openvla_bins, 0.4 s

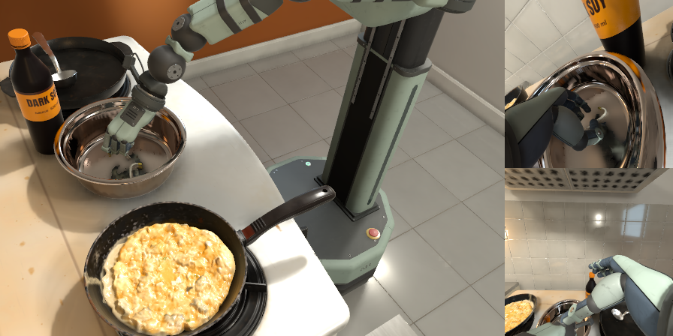R -118 -396 792, -8 98 -16, -92 -14 -36, 81, tips 13 -10 103, 18 89 104, 3 90 105, -11 90 102. L -268 -43 952, -28 56 78, 51 -60 62, 8, tips 15 -25 90, 15 -54 92, 5 -36 63, -8 -34 56. Camera 695, 8 -69 -72

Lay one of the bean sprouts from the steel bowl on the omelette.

129 127 128 128 128 128 255 128 128 128 128 128 128 128 128 128 128 128 128 123 140 143 128 128 128 26 128 128 128 128 128 128 128 128 128 128 128 128
